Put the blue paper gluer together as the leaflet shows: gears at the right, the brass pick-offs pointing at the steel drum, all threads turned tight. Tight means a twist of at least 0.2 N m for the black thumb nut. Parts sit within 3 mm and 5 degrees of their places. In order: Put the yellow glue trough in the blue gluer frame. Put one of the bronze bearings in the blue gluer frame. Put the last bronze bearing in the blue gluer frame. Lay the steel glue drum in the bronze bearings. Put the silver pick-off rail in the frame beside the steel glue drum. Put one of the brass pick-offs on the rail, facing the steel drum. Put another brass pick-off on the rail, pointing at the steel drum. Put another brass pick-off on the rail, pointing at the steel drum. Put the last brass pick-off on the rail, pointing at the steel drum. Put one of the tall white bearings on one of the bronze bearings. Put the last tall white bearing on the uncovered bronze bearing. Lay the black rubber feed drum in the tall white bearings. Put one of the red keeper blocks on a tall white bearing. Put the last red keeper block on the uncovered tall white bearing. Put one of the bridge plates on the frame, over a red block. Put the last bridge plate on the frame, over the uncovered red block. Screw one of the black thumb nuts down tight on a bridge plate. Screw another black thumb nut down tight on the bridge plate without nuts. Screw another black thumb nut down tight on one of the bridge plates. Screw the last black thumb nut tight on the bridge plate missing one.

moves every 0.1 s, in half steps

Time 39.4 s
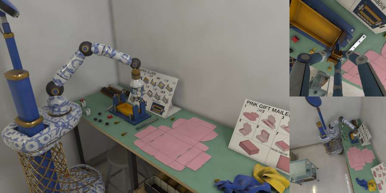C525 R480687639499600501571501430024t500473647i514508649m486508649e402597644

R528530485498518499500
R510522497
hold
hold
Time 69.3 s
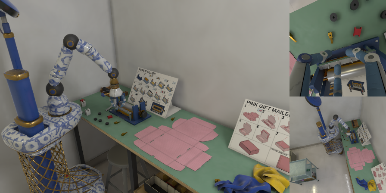C525 R442701639501600501510499599040t500476645i526515646m474515645e384581629

R470510463499404502500t500503499i491495498m508496498
R473526469499418502500t500493502i503502502m496502502
R480544476500438500500t500496501
R488560486500464500500m496502502
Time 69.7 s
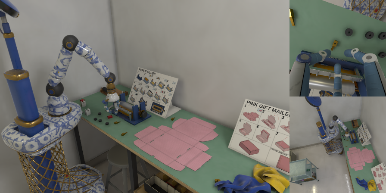C525 R436708632500600500449500586039t500472646i524514646m476514646e385582624

R495566494500484500500
R498554499
R498536499
R498516499
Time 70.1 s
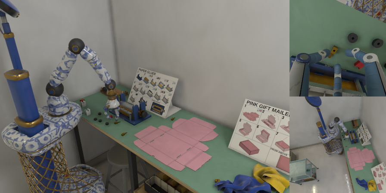C525 R436718632500600501446500584042t500471646i525514646m475515647e393587623

R500504500
hold
hold
Ri493496502m507496502
hold
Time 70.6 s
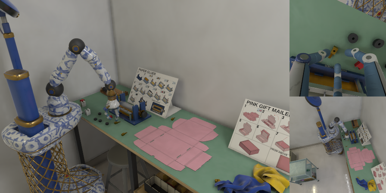C525 R436719632500600500446500584040t500471646i524514647m476514647e394587623

Ri493496501m508495501
Ri490494498m511494498
Ri491495498m509495498
hold
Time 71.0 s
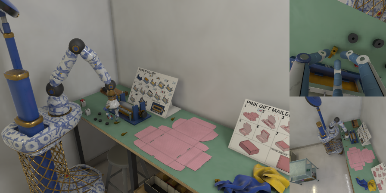C525 R436719632500600500446500584022t500471646i512507647m488507647e394587623

hold
hold
hold
R500512500499498502500
R501524498
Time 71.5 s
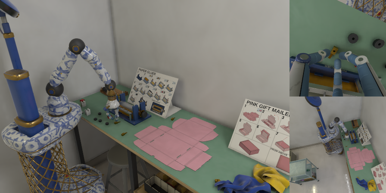C525 R436719632500600500446500584019t500471646i510506646m490506647e395588623

R503528500
R501526498
R500520500
R500512500
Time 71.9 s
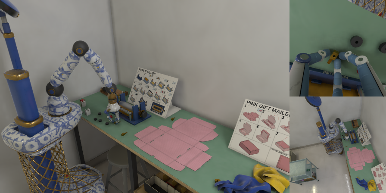C525 R436725632499600500445500584019t500471646i510506646m490506647e399591624

R500504500
hold
R500500500
hold
Rt500502500i498499500m502499500
Rt500505500i496498500m504497500
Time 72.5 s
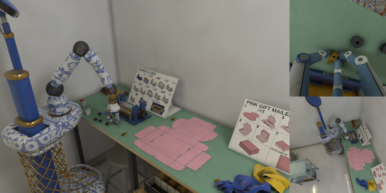C525 R436726632500600500445500584017t500472646i509505646m490506647e399591624

hold
Rt500505500i496498500m505497500
Rt500505500i496497500
Rt500502499i497498498m504498497
Rt500505498i493496495m507496495
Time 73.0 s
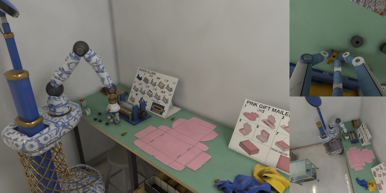C525 R436726632500600500445500584010t500477647i507504647m493504648e399591624

hold
Rt500506498i492496496m508495496
hold
hold
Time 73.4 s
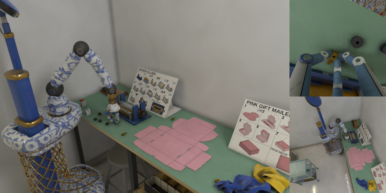C525 R436726632500600500445500584009t500477646i506503646m494503647e399591624

R499486504
R500466510
R501432523500498500500
R502406538500494500500
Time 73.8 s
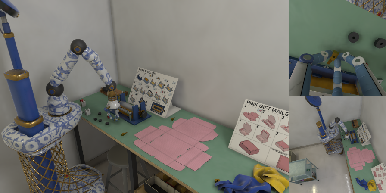C525 R436718634500600500445500583009t500477646i506503647m494503647e394587625

R501396560500490500500
R500402582502486501500
R502426597500484503500
R503454603500484503500
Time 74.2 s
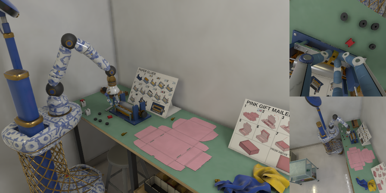C525 R436698650500600500437501578009t500477646i506503647m494503647e382580629

R500492582502486501500
R500522552502490501500
R501532523
R501530508
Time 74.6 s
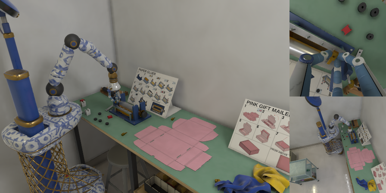C525 R437700663499600500432500573009t500477646i506503647m494503647e386582634

R499518502
hold
hold
hold
R501500498500500497500
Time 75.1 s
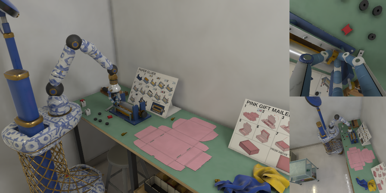C525 R436703663499600500432499573009t500477646i506503647m494503647e387583634

R501502498500498497500
R501504498501498498500
R501508498
R501510498
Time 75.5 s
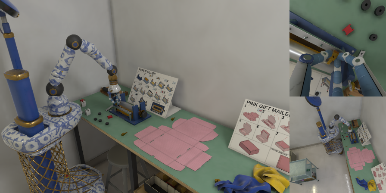C525 R437704663501600501431500572009t500477646i506503647m494503647e387583634

R500512500
R500512500
R500512500
R500510500
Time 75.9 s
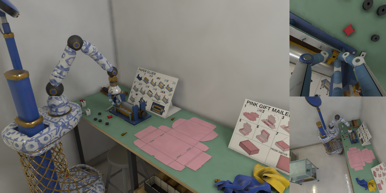C525 R437706663501600500431500572009t500477646i506503647m494503647e389584635

R500510500
R500508500
hold
R500500500
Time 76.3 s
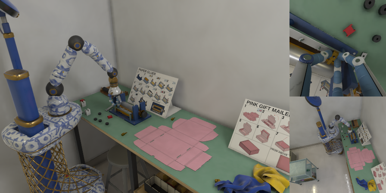C525 R437708663501600500431500572009t500477646i506503647m494503647e390585635

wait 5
Rt500498499i502501500m498501500
hold
Rt500498499
Rt500497500i502501500m498501500
Rt500496501
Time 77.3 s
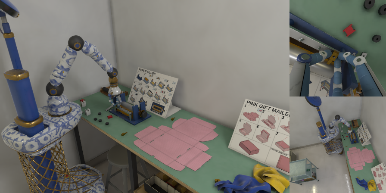C525 R437708663501600500431500572013t500475646i508504647m493504647e390585635

Ri502501500m498501500
Ri502501500m498501500
Rm498501500
hold
hold
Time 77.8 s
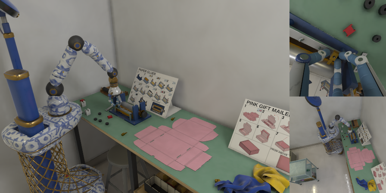C525 R437708663501600500431500572019t500471647i510506646m490506647e390585635

R500488500
R500474500
R500454500
R501440498t500501500
